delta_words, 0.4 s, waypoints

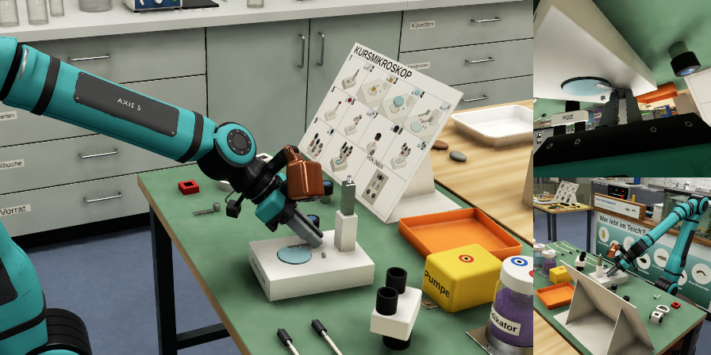R 96 623 1067, 71 70 -10, 14 0 99, 14. Camera 685, 1 43 90, 100 -1 0

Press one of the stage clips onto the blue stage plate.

R left 3 up 4 tipaway 0 open 11
